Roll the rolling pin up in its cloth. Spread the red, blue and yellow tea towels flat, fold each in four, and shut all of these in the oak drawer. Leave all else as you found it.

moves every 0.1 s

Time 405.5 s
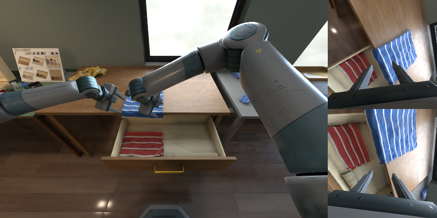C545 R491625374522585549539447575071e553529338 L436627385517584552528445579072e356563302 E500545

R498519505515488494500 L498517495515491496500
R498520505515488493500 L497518495515491496500
R498521505515488493500 L496519496515491496500
R497522504516487493500 L495521498515490496500
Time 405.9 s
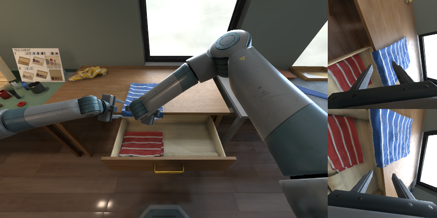C545 R490633376520572566523431569071e547533338 L434634384514572568517431570072e353572296 E500545

R498523505516487494500e484528502 L496521500516491496500
R497525506517488495500e490540503 L496523501517492497500
R498527508517489497500e496552503 L496524502518493498500
R497530509518490498500e502562502 L496527502519493498500e504528492
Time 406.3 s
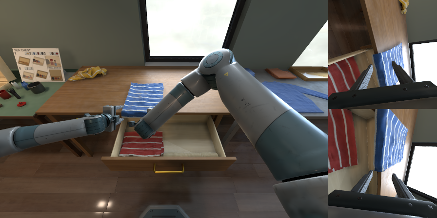C545 R489641379514557581510418556071e542545339 L432643385509557582507418556072e353584292 E500545

R497531511518490499500e507567500 L495529503519493498500e510542486
R497533512518490499500e510571496 L495530503518494499500
R498533513517491499500e513569493 L495531501517494499500
R499528511515492499500e514560491 L496525501515495500500
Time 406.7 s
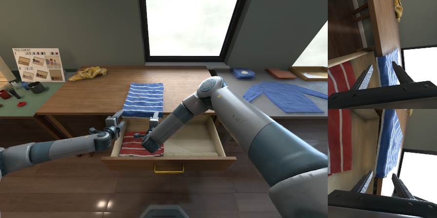C545 R488653383505539592503408538071e545568338 L430654386503539592502408539072e357598287 E500545

R500521509511494499500e513548491 L497520500512496500500
R500512505507496499500e510529494 L499511499507498500500
hold
L500500499
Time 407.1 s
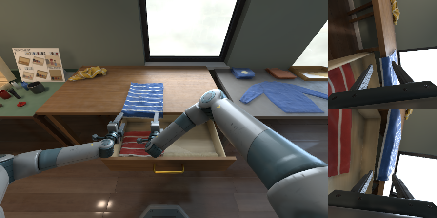C545 R487658385501531595500405531071e549581336 L430658386501531595500405531072e359606284 E500545

hold
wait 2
R501499499
R501500500500500500506 L501499500500500500490
R502502503 L500501503
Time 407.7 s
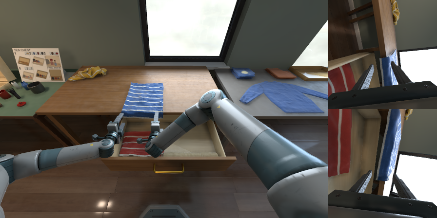C545 R488658385501531595500405531077e549581336 L430658386501531595500405531062e359606284 E500545

R503506507e507511497 L499503507
R504508514e512516496 L498504513
R504509520e515519495 L498505518
R503507526e516520494 L499503522
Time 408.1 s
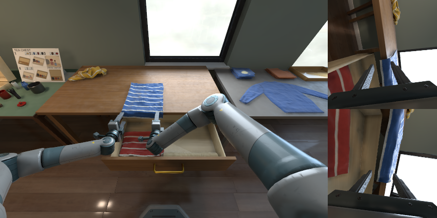C545 R489661391502531595500405531077e552585335 L429660391501531595500405531062e361606286 E500545

R502503530e515519494 L500501524
R501501530e511515495 L501499525
R502500529e507509497 L500498523
R501499524 L500498519
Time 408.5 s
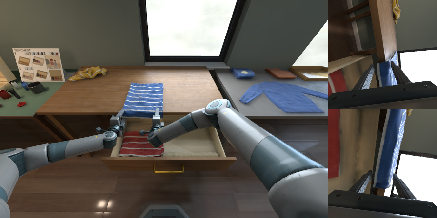C545 R489662401502531595500405531077e556590333 L429660400501531595500405531062e364606290 E500545

R501499518 L501499514
R500498510 L501498508
hold
hold
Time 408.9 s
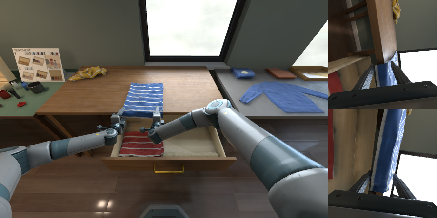C545 R489662405501531595500405531077e556590333 L429660403501531595500405531062e365606292 E500545

hold
R501498498 L501497498
R501496496 L501495497
R501493493 L501493495
R501490491 L501492494
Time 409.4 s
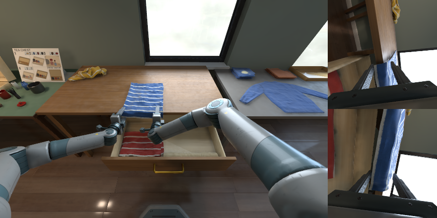C545 R489661404501531595500405531077e557590333 L429659402501531595500405531062e364606291 E500545

R501489491 L500492494
R501488491 L501492495
R501490490 L501492494
R501491489 L501493494
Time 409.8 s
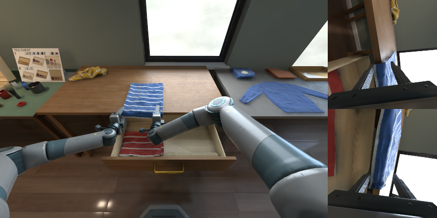C545 R489657401501531595500405531077e558588334 L429657400501531595500405531062e363605291 E500545

R501493489 L501495494
R500495491 L501496495
Re497497501
L500498498
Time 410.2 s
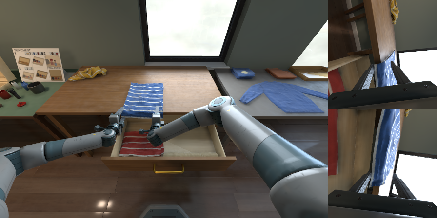C545 R489656398501531595500405531077e559587334 L429656399501531595500405531062e362604290 E500545

hold
R501499499
hold
hold
R501498499500500500460 L501499499500500500468
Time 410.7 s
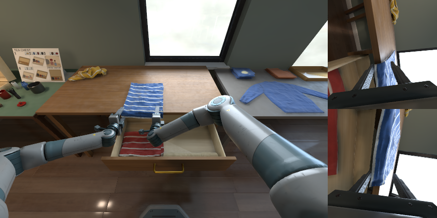C545 R489656398501531595500405531073e558587335 L429656399501531595500405531062e362604290 E500545

R501499499500500500460
R501499499500500500473
R501499499
hold
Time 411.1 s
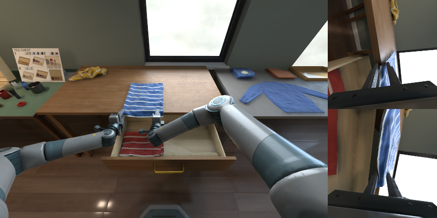C545 R489656398501531595500405531030e558587335 L429656399501531595500405531030e362604290 E500545

hold
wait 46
R501499498501500501470 L501498498500500500490
R501499497 L501498498500500500490
L501499498500500501490
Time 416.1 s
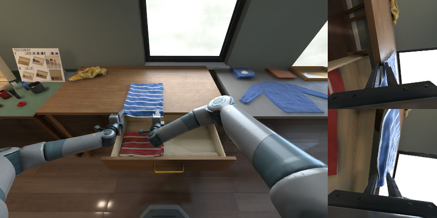C545 R489656398501531595501405531030e558587334 L429656398501531595500405531016e362604290 E500545

R501499498500500500500 L501499498501500501490
L501499498501500500492
L501499499500500500493
L501498499500500500493
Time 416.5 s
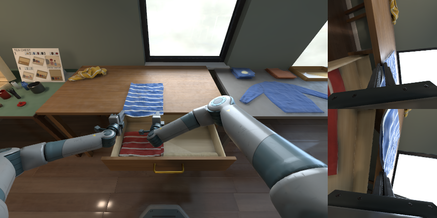C545 R489656398501531595500405531003e558587335 L429656398501531595500405531013e362605290 E500545

L501498499500500500493
hold
hold
L501499500500500500511
hold
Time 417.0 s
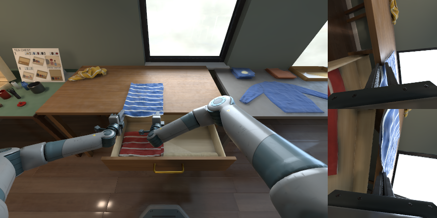C545 R489656398501530595500405530003e558587335 L429656398501531595500405531024e362604290 E500545

hold
hold
L500498499
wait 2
L501498498
L501497496
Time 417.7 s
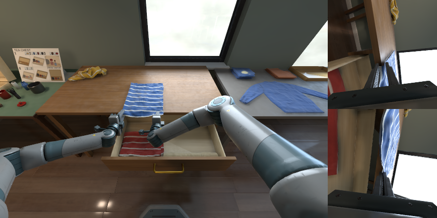C545 R489656398501530595500405530003e558587334 L429656398501531595500405531024e362604290 E500545

L501496494
L501495493
L501495494
L501496495
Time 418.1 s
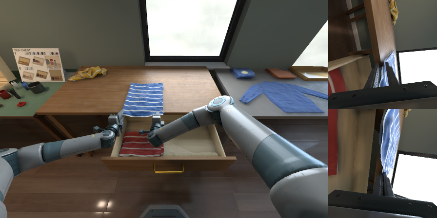C545 R489656398501530595500405530003e558587335 L429654396501531595500405531024e361604289 E500545

hold
L501498498
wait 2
L501498499500500500476
hold
